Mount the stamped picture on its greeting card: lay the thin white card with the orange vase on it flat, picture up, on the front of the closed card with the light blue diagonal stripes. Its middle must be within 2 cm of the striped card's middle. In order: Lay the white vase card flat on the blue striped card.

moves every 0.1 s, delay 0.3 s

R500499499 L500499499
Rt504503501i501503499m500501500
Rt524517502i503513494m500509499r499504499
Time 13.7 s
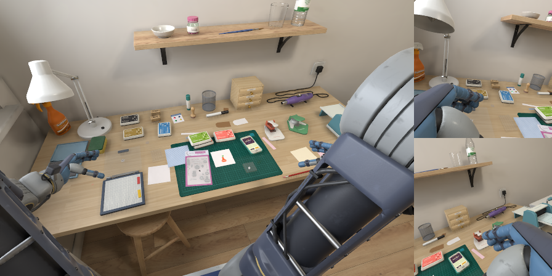C543 R577612353432550553560497580081t513490603i518589604m503590605r489590602e550527286 L419622353574553542548501412081t513510603i518411604m503411605r489410602e430532284

Rt545545493i506521488m501521494r497514494
Rt543570475i509529477m501535482r494526485
Rt525565469i508521482m501532479r493527481
Rt504544476m501521483r494520483
Rt496521487i502505493m501509491r497511489
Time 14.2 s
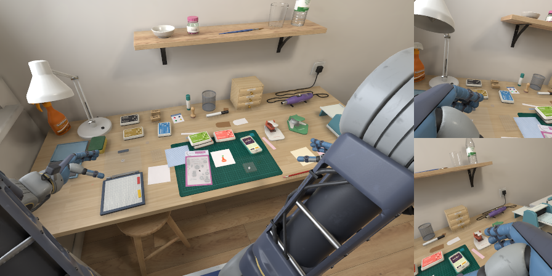C543 R577612353432550553560497580078t547514603i522604597m504604603r488598599e550527286 L419622353574553542548501412081t513510603i518411604m503411605r489410602e430532284

Rt495510494i501503496
Ri500499500m500499502r500500499
R499501500498498498500i499490511m500490511r501491510
R496505502493495495500i499490510
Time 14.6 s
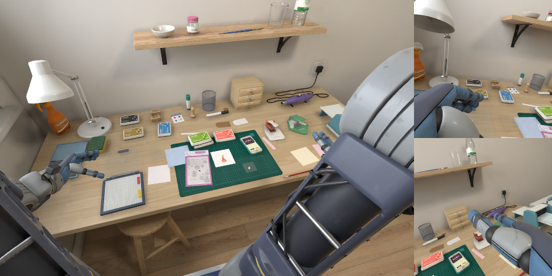C543 R577612353432550553560497580044t561570575i528621580m505632582r481624579e550527286 L419622353574553542548501412081t513510603i518411604m503411605r489410602e430532284

R491509506488492492500i499488511m500491509
R487512509483489488500i498487509m500488509r500495504
R486514510481487485500i498484509m500485510r500495503
R486515511483487483500i499491505m500483510r500495503
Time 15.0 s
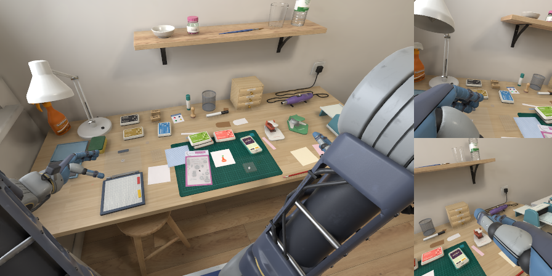C543 R575614354432560543554502584031t558574572i527612590m505622593r482613591e548526286 L419622353574553542548501412081t513510603i518411604m503411605r489410602e430532284

R486515512484488481500i499494503m500490505r501494502
R486515512485488479500m500494503r501494502
R485515513488488478500r501491503
R484516514491488477500t499501500i499496502m500495502r500498500
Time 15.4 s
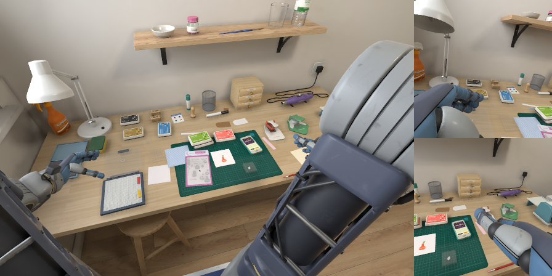C543 R569622359446583510539514591016t558574572i526598598m505605604r483605597e543526289 L419622353574553542548501412081t513510603i518411604m503411605r489410602e430532284

R483517516494487476500t497502500i499492503m500492503r501492503
R482518517497486476500t500500501i501500500m500501500r500498501
R481519517500485477500t501499500i501502499m500503499
R479520518503484478500
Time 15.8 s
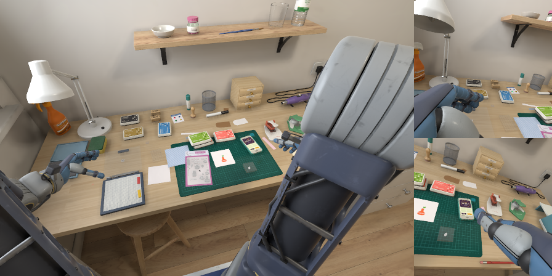C543 R563630365479597489527517595010t557574572i525594600m505599606r484598599e539526293 L419622353574553542548501412081t513510603i518411604m503411605r489410602e430532284

R479520517506483481500i500502499
R479519516508484486500e512508518
R479518515510484490500e517510520
R474521517513481495500e528515524
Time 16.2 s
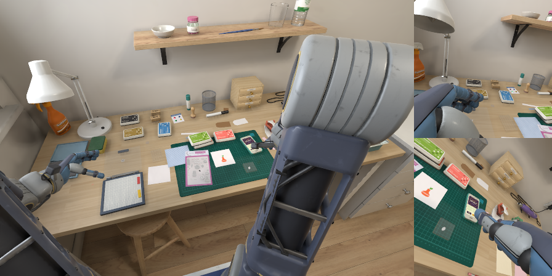C543 R555640373514599492507507600013t558574573i526596599m505602605r484596600e537528301 L419622353574553542548501412081t513510603i518411604m503411605r489410602e430532283

R470523518516480500500e541523528
R469522517516480508500
R471520515515481514500
R474518513513483519500
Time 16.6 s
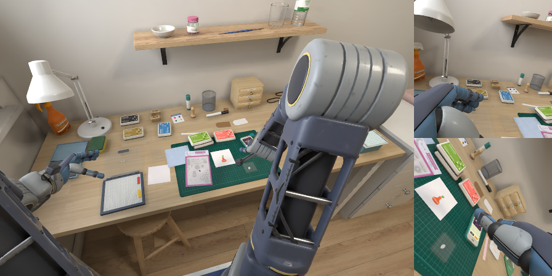C543 R546648381523597512483492598014t558573573i525596599m505602605r484596600e549535312 L419622353574553542548501412081t513510603i518411604m503411605r489410602e430532284

R478519513510485521500
R482529516507490516500
R484540520504494509500
R487539518
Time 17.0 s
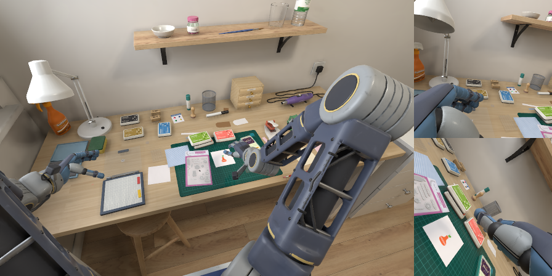C543 R530658389490593537461462584014t558573573i525596599m505602605r484596600e576555320 L419622353574553542548501412081t513510603i518411604m503411605r489410602e430532283

R493529513
R497515506
R499504501
hold
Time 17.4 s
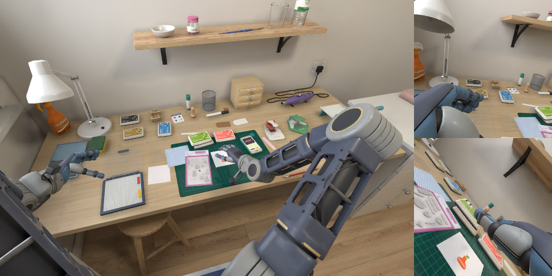C543 R524673397481590539460456581014t558573573i525596599m505602605r484596600e582575332 L419622353574553542548501412081t513510603i518411604m503411605r489410602e430532283

hold
hold
hold
hold
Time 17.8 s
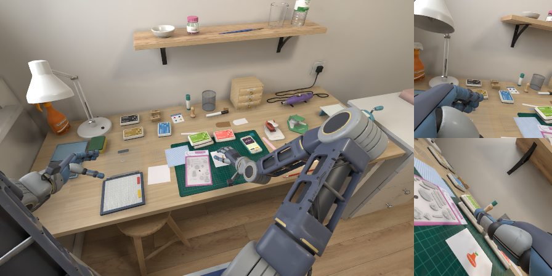C543 R524675398481590539460456581014t558573573i525596599m505602605r484596600e582576333 L419622353574553542548501412081t513510603i518411604m503411605r489410602e430532283

R501498499
hold
hold
hold
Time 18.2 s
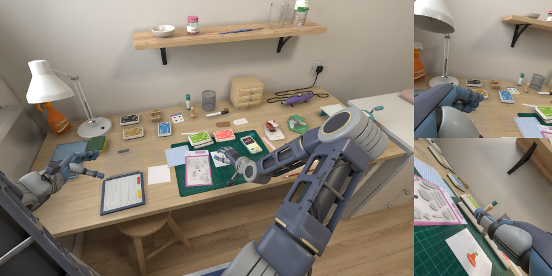C543 R524674398481590539460457581014t558573573i525596599m505602605r484596600e582576333 L419622353574553542548501412081t513510603i518411604m503411605r489410602e430532283

R499508499
R499516499
R499518499
R498516499
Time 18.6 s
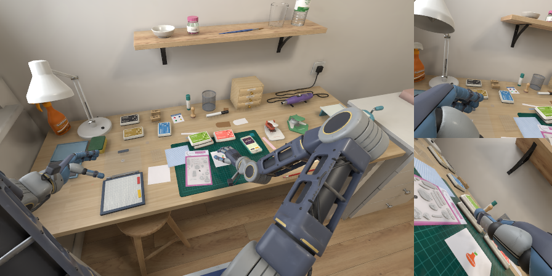C543 R524675398481590539460456581014t558573573i525596599m505602605r484596600e582577334 L419622353574553542548501412081t513510603i518411604m503411605r489410602e430532283

R499512499
R500508500
hold
R500501499
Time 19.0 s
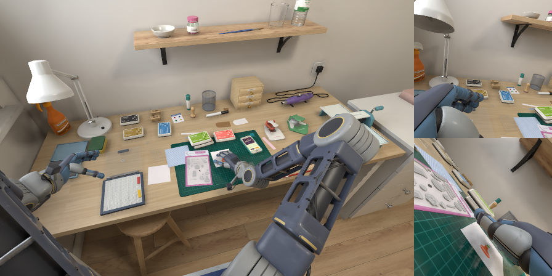C543 R523683398481590539460456581014t558573573i525596599m505602605r484596600e582584337 L419622353574553542548501412081t513510603i518411604m503411605r489410602e430532283

hold
hold
R502500494500500500500
R504501487m500498501e508503494
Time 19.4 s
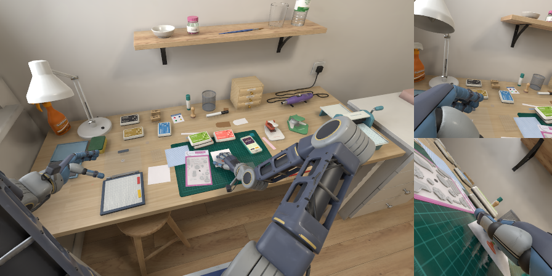C543 R523684398481590539460456581015t558573573i525596599m505604604r484597600e582585337 L419622353574553542548501412081t513510603i518411604m503411605r489410602e430532283

R507501477m500497501r501499500
R509500470m500496501
R511500467
R511500466m500495502
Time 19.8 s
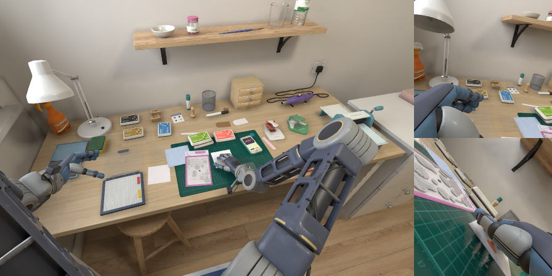C543 R525684392481590540460456580015t558573573i525597599m505605604r484597600e586586334 L419622353574553542548501412081t513510603i518411604m503411605r489410602e430532283

R510500466r500499501
R510500467
R511500466m500495502
R511500466m500494503e517503479
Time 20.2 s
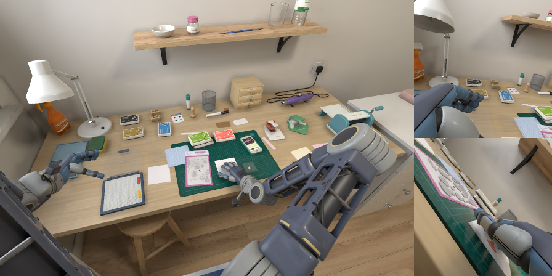C543 R529684380481590540461456580015t558573573i525597599m505604604r484597600e591585328 L419622353574553542548501412081t513510603i518411604m503411605r489410602e430532283

R511500467e517503478
R510501468
R508501474
R505501482m500493503r500498501
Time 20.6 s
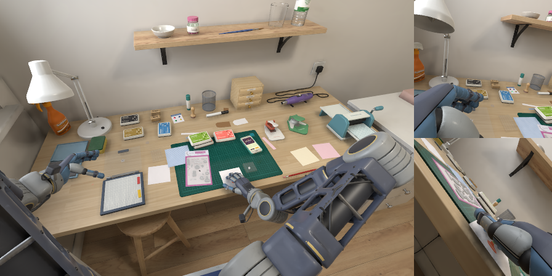C543 R534684364481590540461456580015t558573573i525597599m505604604r484597600e598585319 L419622353574553542548501412081t513510603i518411604m503411605r489410602e430532284

R503500491
R501500497
Rr500499500
hold
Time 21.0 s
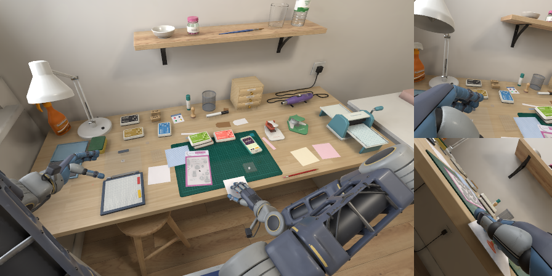C543 R536685356481590540461455580014t558573573i525597599m505603605r484596601e602586314 L419622353574553542548501412081t513510603i518411604m503411605r489410602e430533284

R501500499m500493502
R502495502
R500490506r500501500
R487484517m499496501
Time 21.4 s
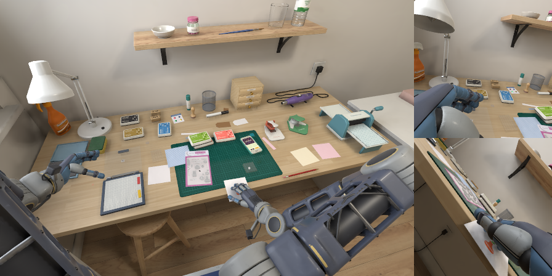C543 R536684356481590540461456580014t558573573i525597599m505603605r484596600e602586314 L419622353574553542548501412081t513510603i518411604m503411605r489410602e430533284

R472481529m500503499
R463485532m500505498
R459491532m500505498
R458495534m500503499
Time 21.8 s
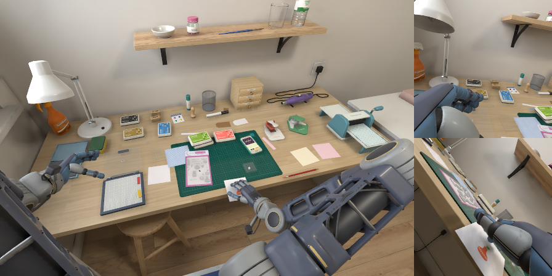C543 R533679362481590539460456581011t558573573i525597599m504596607r484597600e595579320 L419622353574553542548501412081t513510603i518411604m503411605r489410602e430532284

R459497536
R460497536m500501500e465504529
R460498536e468506525
R462504537e468511525
